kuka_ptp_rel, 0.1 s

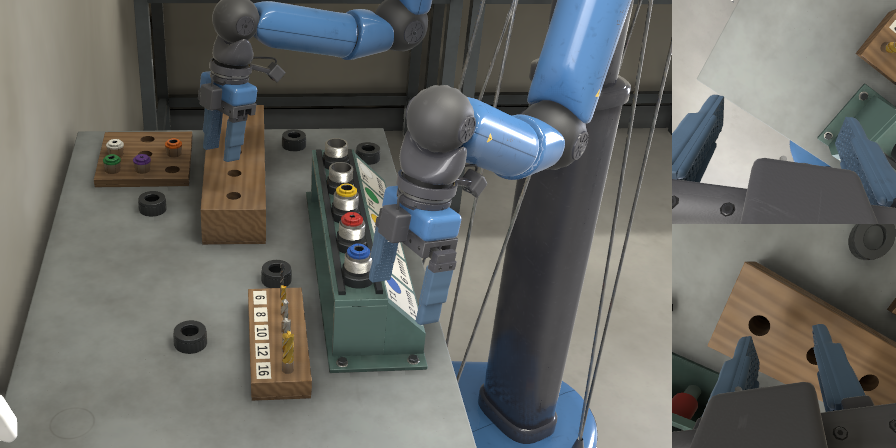R joints 1 0 106 3 -97 -14, 470 -214 153, 16 5 -99, 24 -97 -1, 46. L joints 20 10 110 0 -110 -21, 487 366 242, 17 6 -98, 0 -100 -6, 94. Torso joints 837. Base. Camera 1051 1127 947, -44 -72 -54, -87 50 4

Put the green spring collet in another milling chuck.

R: PTP_REL {A1 2.67, A2 1.86, A3 -2.93, A4 -0.12, A5 1.07, A6 -0.35}
